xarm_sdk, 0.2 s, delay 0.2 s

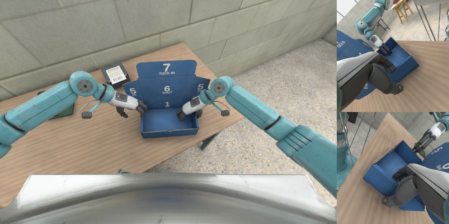R 414 -102 26, 0 -6 -100, -9 99 -6, 55, tips 15 11 124, 21 81 125, 4 83 126. L 393 149 92, 0 -2 -100, -9 100 -2, 51, tips 15 -14 124, 21 -80 125, 4 -81 125. Base. Head 0 60. Camera 119 0 593, 50 0 -87, 0 -100 0
right.set_servo_cartesian([413.7, -102.4, 25.7, -176.5, -0.2, -174.9])
right.set_gripper_position(491)
right.move_thumb(15.0, 11.3, 124.3)
right.move_index(21.3, 80.9, 124.9)
right.move_middle(3.8, 82.7, 125.6)
left.set_servo_cartesian([392.8, 148.8, 92.2, -178.6, 0.0, -174.9])
left.set_gripper_position(456)
left.move_thumb(15.1, -14.1, 124.3)
left.move_index(21.2, -80.1, 125.2)
left.move_middle(3.9, -81.0, 125.1)
base.move(0.0, 0.0, 0.0)
head.move(0.1, 60.0)

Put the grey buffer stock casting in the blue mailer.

right.set_servo_cartesian([413.9, -107.0, 98.6, -176.0, -0.1, -175.4])
right.set_gripper_position(530)
right.move_thumb(15.0, 9.8, 124.3)
right.move_index(21.1, 83.7, 125.3)
right.move_middle(4.4, 84.6, 125.0)
left.set_servo_cartesian([415.0, 201.3, 116.3, -179.6, 0.1, -165.5])
left.set_gripper_position(362)
left.move_thumb(15.1, -19.6, 124.3)
left.move_index(21.2, -76.3, 125.2)
left.move_middle(4.1, -77.1, 125.4)
base.move(-0.1, 0.2, 0.0)
head.move(-0.1, 60.0)
